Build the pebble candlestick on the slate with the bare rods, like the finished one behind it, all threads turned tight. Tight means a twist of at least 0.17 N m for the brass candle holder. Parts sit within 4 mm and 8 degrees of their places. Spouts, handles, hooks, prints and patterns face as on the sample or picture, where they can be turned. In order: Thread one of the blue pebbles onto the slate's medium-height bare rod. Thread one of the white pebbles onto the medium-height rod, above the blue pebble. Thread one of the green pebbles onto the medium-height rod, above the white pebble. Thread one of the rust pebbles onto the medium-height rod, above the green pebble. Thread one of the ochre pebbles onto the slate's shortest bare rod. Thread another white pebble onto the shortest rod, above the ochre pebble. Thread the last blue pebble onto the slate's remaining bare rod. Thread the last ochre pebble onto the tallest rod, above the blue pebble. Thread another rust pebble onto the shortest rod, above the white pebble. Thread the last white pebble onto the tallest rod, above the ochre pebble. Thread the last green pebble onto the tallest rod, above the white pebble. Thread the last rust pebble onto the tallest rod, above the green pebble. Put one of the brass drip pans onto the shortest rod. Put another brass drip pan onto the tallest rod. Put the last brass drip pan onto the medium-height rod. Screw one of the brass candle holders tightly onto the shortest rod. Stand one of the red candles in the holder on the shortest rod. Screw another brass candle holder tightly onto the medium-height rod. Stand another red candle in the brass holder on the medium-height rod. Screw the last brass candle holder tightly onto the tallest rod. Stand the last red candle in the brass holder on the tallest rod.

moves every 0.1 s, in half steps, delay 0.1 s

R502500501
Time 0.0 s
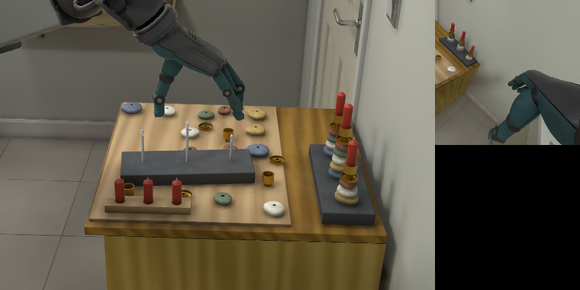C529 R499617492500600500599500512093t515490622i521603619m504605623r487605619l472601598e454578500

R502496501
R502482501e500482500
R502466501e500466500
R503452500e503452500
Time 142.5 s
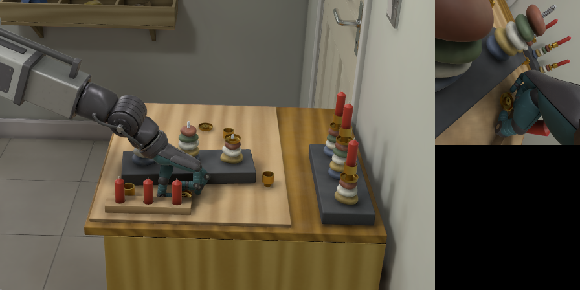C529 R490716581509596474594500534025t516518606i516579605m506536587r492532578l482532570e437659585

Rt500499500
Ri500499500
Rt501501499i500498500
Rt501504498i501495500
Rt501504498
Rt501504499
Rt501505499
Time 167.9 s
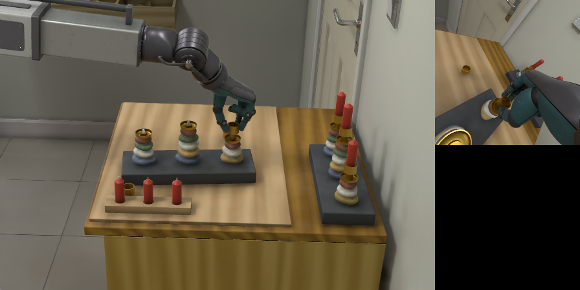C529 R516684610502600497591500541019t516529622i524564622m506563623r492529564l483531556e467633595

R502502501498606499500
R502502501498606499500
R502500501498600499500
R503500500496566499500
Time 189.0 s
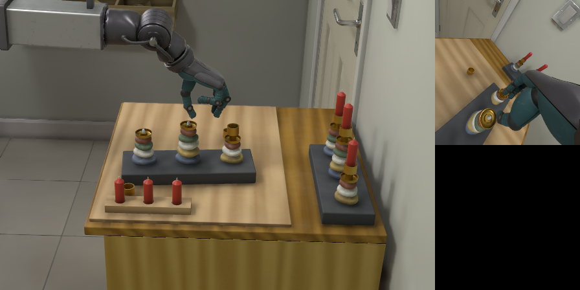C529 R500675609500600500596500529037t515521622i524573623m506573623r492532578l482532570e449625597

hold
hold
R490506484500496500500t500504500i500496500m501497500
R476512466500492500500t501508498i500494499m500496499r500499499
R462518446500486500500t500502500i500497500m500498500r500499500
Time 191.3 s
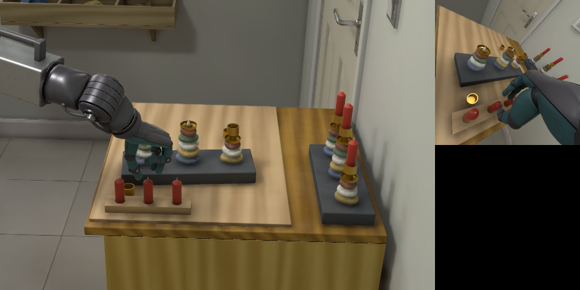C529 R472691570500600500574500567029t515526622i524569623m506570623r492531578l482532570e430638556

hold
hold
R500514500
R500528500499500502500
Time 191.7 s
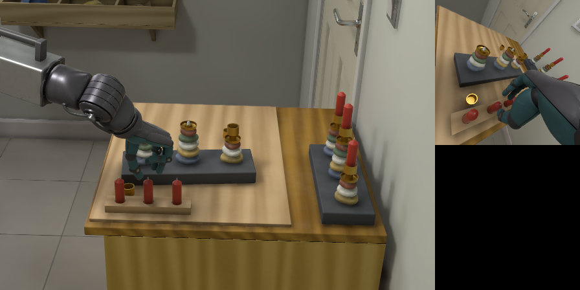C529 R472691570500600500574500567029t515526622i524569623m506570623r492531578l482532570e430638557

R500534500
R500534500
R500526500
R500518500
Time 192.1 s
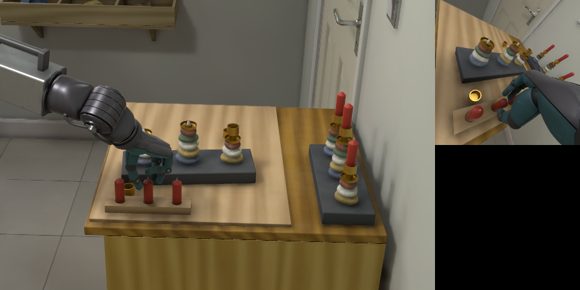C529 R472697570499600500574500567029t515526622i524569623m506570623r492531578l482532570e430643557

hold
hold
R501500498
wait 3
Rt500503500i500497500m500496500
Rt500505500i500496500m500495500
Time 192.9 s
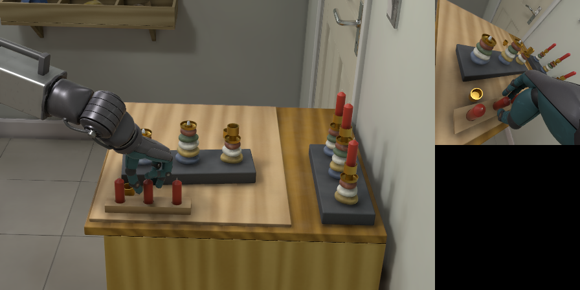C529 R472700570499600500574500567029t515526622i524569623m506570623r492531578l482532570e430645557

Ri500496500m500495500
Rt500504500i500496500m500495500
Rt500504500i500496500m500495500
Rt500504500i500495499m500495500
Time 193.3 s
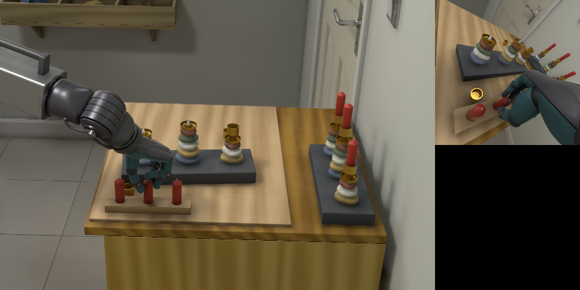C529 R472700570499600500574500567019t515531622i524565623m506564623r492531578l482532570e430645557

Rt500501500i500495499m500495500
Rt500503499i500499500m500498499
Rt501511497i499498500m500496498r500500497l501500498
Rt502518493i498494498m500493496r500499496l501499496
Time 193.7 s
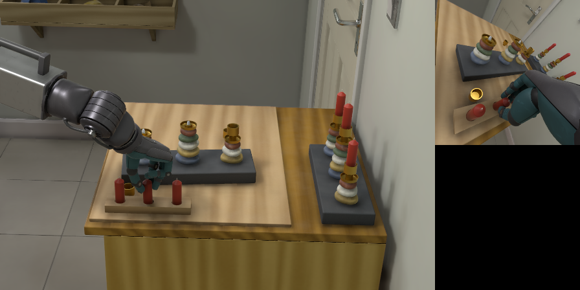C529 R472700570500600500574500567015t515531622i524561623m506560623r492531578l482532570e430645557

Rt502518493i498492498m499491496r500499496l502499496
Rt501517493i499490497m499490495r500499496l502499496
Rm499490496r500499496l502500496
Rt501516494r500499496l501499496
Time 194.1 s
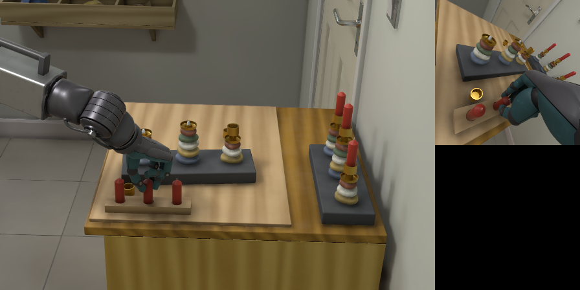C529 R472700570500600500574500567012t516534621i523563623m506560623r492530575l483531566e430645557

Rr500499496l501499496
Rr500499496l500499496
R502494501i498491498r500499496
R503480503t501517493m500492496r500499496
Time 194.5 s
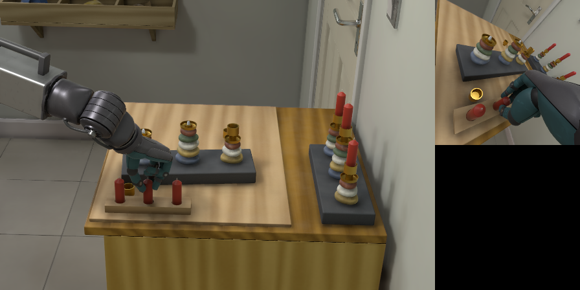C529 R472700570499600500574500567011t516534622i524561622m505559623r492529570l484530560e430645557

R514466512r500500496l500501499
R530456524
R549450541
R562448554t501516494i498490497m500491496r500500497l501500500
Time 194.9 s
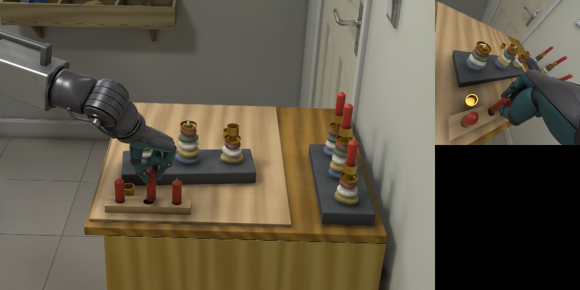C529 R474693572500600500574501567011t515534621i524562623m505560623r492528566l483531557e433640559

R571448562
R574450565
R577450564
R577450564
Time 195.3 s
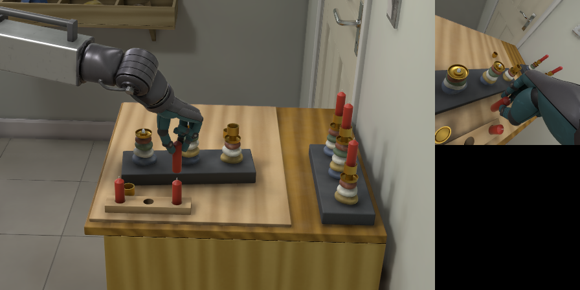C529 R488683585499600500574501567011t515534621i524562623m506560623r492528565l483531557e446631569

R575452566
R575452566
R572456563500502500500
R569462558
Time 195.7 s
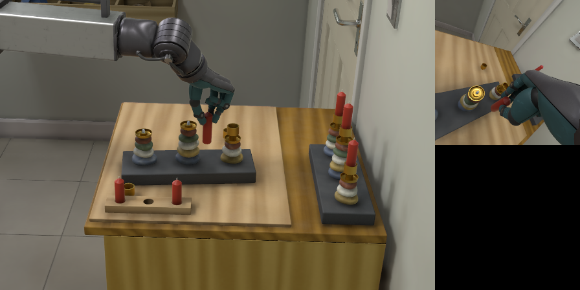C529 R504672599499600500574501567011t515534621i524562623m506560623r492528564l483531557e461622580

R556476549
R539496531
R520506517
hold
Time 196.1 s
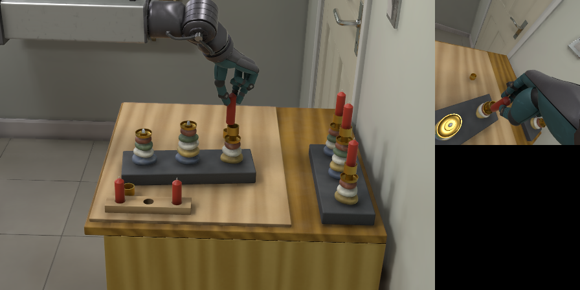C529 R515667609499600499574502567011t515534621i524562623m506560623r492528564l483531557e472618589

hold
R501500498
R501500498
hold
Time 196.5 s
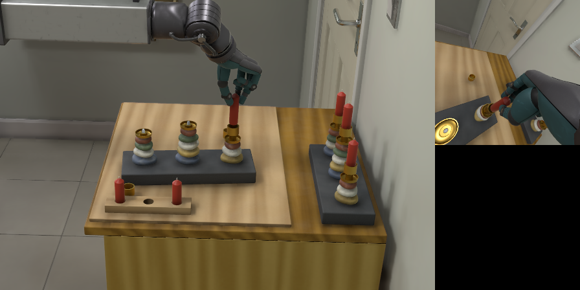C529 R516668610499600500575501567011t515534621i524562623m506560623r492528564l483531557e473618590

hold
R498500499
hold
R498500499
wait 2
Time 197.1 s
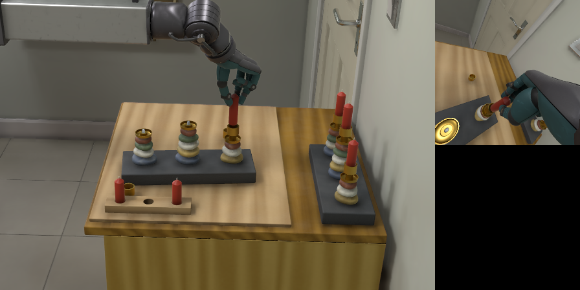C529 R516668610499600500575501567011t515534621i524562623m506560623r492528564l483531557e473618590

R501502498503500500500
R501504498506500500500
R501508498
R500510500
R500512500
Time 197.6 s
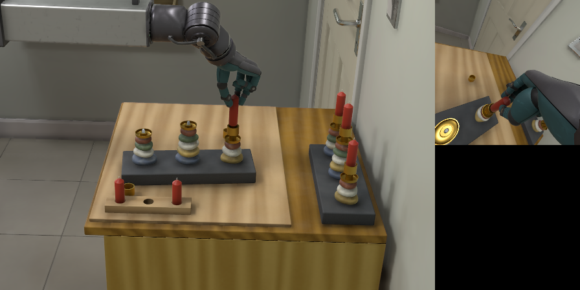C529 R516668610499600502575499567011t515534621i524562623m506560623r492528564l483531557e473620589

R500514500
R500514500
R500518500
R501520498
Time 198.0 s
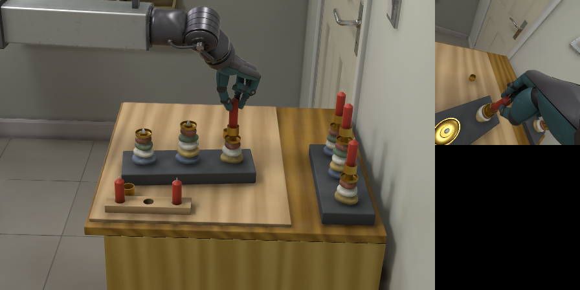C529 R516671610499600502575499567011t515534621i524562622m506559622r492528564l483531557e473622589

R501522498
R501524498
R501524498
hold
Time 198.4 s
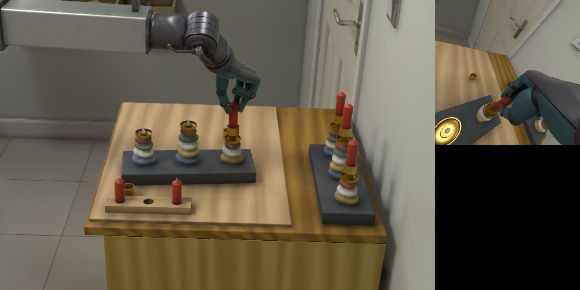C529 R516673610500600502575499567011t515534621i524562622m506559622r492528564l483531557e473624589

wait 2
Rt500508498i499495499m500496499r500500499
R501510498t501500500i500499500m500499500r500500501l500501500
R501508498t500499500i500501500m500501500r499500500l499500500
R501504498500498500500r500500499l500499500
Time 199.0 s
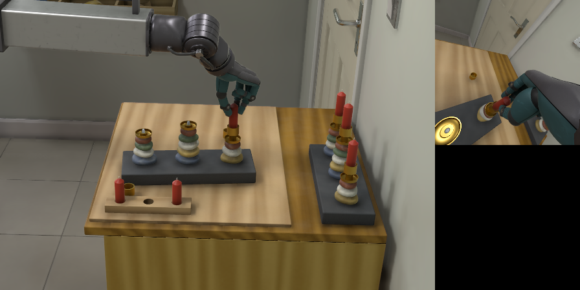C529 R516674610500600502575499567013t515533622i524562623m506560623r493528565l483531557e473625589

R500486500t500499500i500501500m500501500r500500499l501500500
R500466503500496500500i500501500m500502500l501500500
R500454521500492500500t500495500i500505500m500506500r500500501l500500501
R500458545500486500500t500490500i500509500m500511500r499501506l499500505
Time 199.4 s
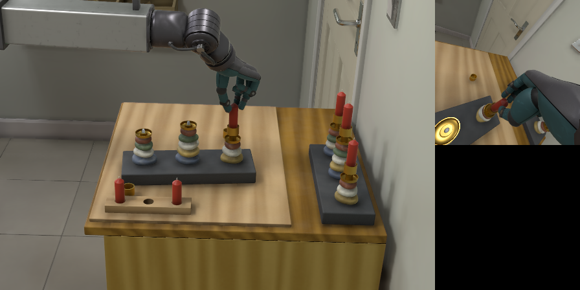C529 R516670610500600502573499568017t515531622i524564623m506562623r492528565l483531556e473622589

R498498570499482502500i500509500m500510500l500499507
R498540584497482500500r499502509l500501509
R498564591498480499500i500502500l500501505
R496570590500478500500m501501500r500502505l500501503
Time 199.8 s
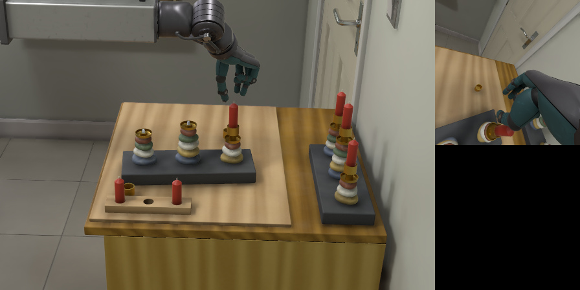C529 R515672626499600501564500577036t515522622i524574623m506573623r491530574l483530564e475621599

R497574585500480500500l500501502
R497578580500482500500r500501502l500501505
R497580567500484500500
R498576551501486498500
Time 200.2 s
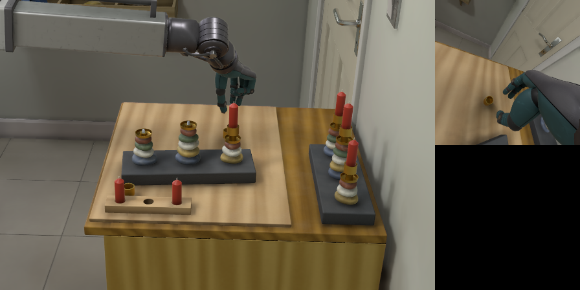C529 R514688643499600500552501585037t515521622i524574623m507574623r491531578l482532569e478634613

R499564528501490498500
R499548510500494500500
R500526500
hold
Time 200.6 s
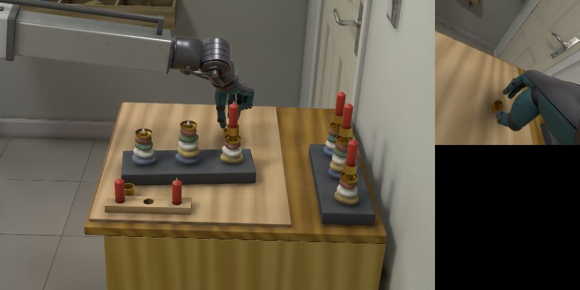C529 R514700649499600500547501588037t515521622i524574623m507574623r491532578l482532570e480646619

hold
hold
R501512498
R503524500
R503530500
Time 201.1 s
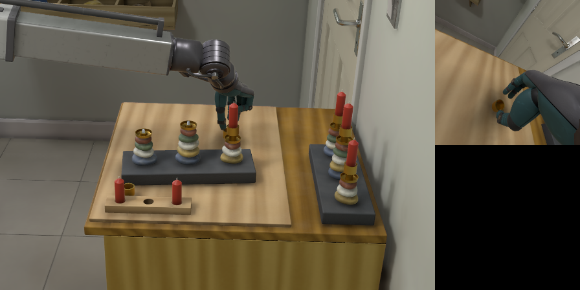C529 R514701649499600500547500588037t515521622i524574623m507574623r491532578l482532570e480648619

R500526500
R500520500
R501514498
R501508498
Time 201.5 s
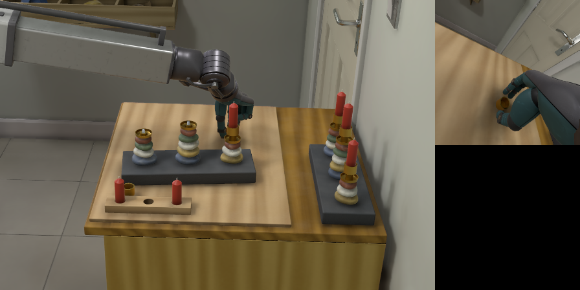C529 R514707649499600500547500588037t515521622i524574623m507574623r491532578l482532570e480653619

hold
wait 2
Rt500503500i500498500m500497500
Rt500505500i500496500m500495500
Ri500496500
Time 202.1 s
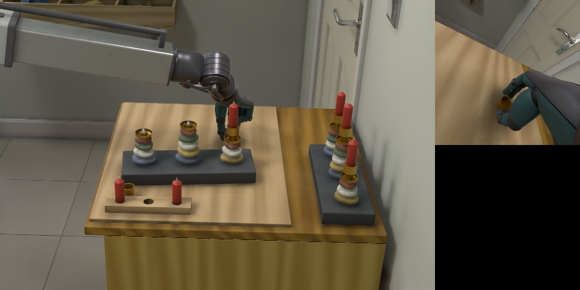C529 R514708649499600500547500588036t515522622i524573623m507573623r491532578l482532570e480654619

Rt500504500i500496500m500495500
Rt500504500i500496500m500495500
Rt500504500i500496500m500495500
Rt500504500i500496500m500495500
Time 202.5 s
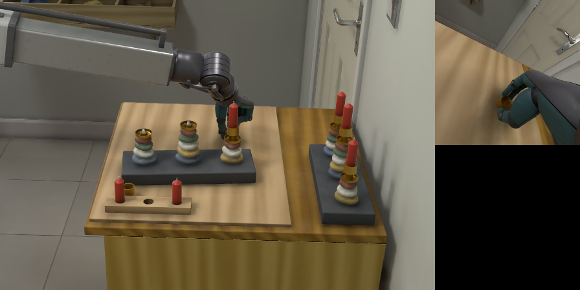C529 R514708649499600500547500588025t515528622i524568623m507566623r491532578l482532570e480654619

Rt499499500i500496500m499500500
Rm500501500
Rt500509497i499497499m500495498r500499498
Rt502517495i499495499m500491497r500499496l501500497
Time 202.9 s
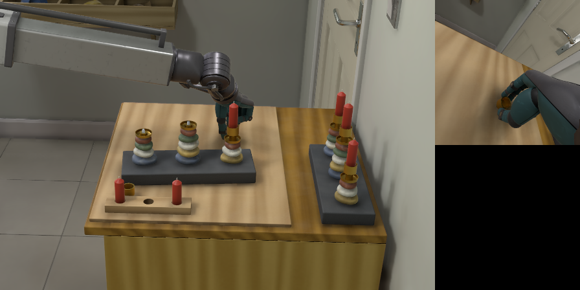C529 R514708649499600500547500588023t515527622i524565623m506565623r491532578l482532570e480653619

Rt502512497i499498499m500494498l501499496
Rt502512497i499495499m499494498r500499496l502499496
Rt501514495i499494498m499492497r500499496l501499496
Ri499493498r500499496l501499496
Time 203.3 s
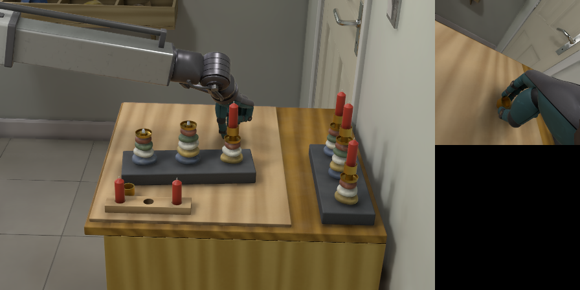C529 R514708649499600500547500588020t516530622i524565623m506564623r492531575l483531566e480654619

Rt501514495r500499496l501499496
Rr500499496l501500497
R498492499r500499496l501500498
R498478496r500499496l500500498
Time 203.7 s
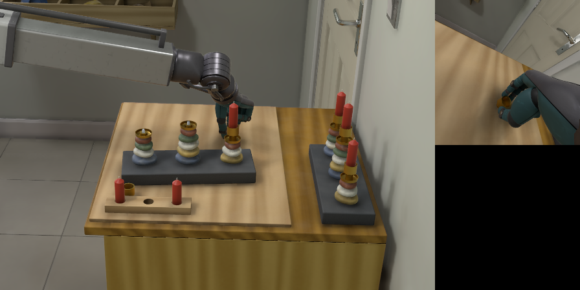C529 R514708649499600500547500588019t516530622i524565622m506564623r492529571l484530561e480654619

R486462485
R467452468t500514496r500500496l500501499
R446446453i499492499m500491497r500500496l500501499
R431448439t501517494i499491498m500490496
